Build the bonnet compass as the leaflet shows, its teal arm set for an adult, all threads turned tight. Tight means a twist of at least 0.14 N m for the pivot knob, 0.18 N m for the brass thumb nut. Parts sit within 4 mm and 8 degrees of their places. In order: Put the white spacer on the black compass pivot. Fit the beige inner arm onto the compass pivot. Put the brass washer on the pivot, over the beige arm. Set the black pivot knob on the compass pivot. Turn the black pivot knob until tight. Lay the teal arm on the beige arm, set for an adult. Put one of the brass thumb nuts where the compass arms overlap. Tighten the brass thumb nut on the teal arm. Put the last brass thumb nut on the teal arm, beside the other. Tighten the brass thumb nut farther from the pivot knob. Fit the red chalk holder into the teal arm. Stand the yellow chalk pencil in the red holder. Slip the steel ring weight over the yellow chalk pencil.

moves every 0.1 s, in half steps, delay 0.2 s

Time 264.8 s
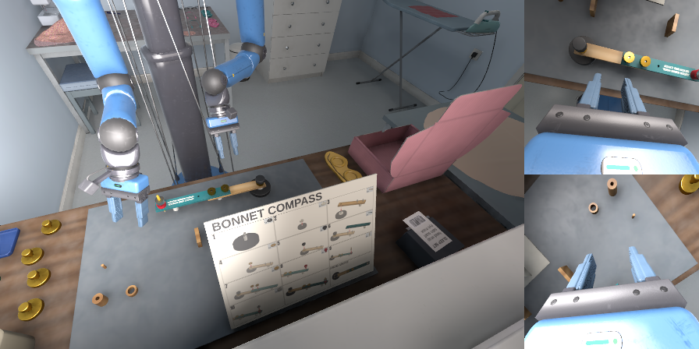C548 R420638330492591459402500518060e390594426 L479637394518587454407500463038e496591496

hold
hold
hold
hold
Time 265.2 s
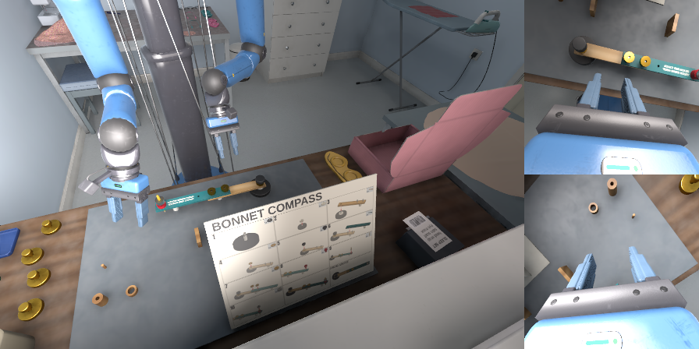C548 R420638330492591459402500518060e390594426 L479637394518587454407500463038e496591496

done
